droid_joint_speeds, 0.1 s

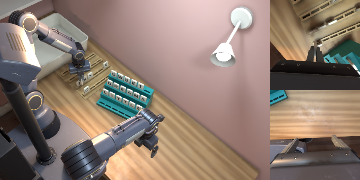R joints 4 -15 -8 126 -24 67 -3, 261 -321 282, 0 0 -100, 0 -100 0, 110. L joints 7 26 2 117 -34 40 81, 397 247 136, 0 1 -100, 85 -52 0, 7. Torso joints 529. Base. Camera -168 -573 1342, 48 36 -80, 66 -75 6

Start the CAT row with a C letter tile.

[0.00, 0.00, 0.00, 0.00, 0.00, 0.00, 0.00, 0.00, -0.95, 0.38, -0.44, 0.07, 0.15, -0.36, 2.21, 1.00, 0.000, 0.000, 0.000, 0.00]
